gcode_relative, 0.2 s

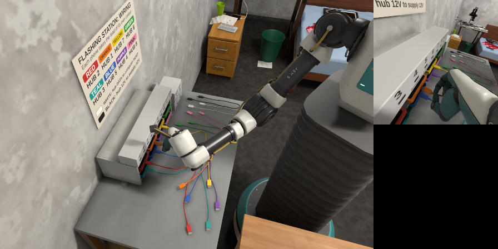R 464 -481 881, 30 -33 -90, -83 -55 -7, 0, tips 16 38 107, 20 50 108, 7 45 62, -10 43 56, -22 42 51. Base. Camera 846 44 1768, -45 -47 -76, -72 70 0

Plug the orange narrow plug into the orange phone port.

G91 G1 X1.7 Y-3.1 Z0.0 A0.0 B0.0 C0.0 S0.3
M100 (thumb) 0.4 3.6 -2.8
M100 (index) 0.9 -3.8 -3.0
M100 (base) -0.2 0.3 0.0
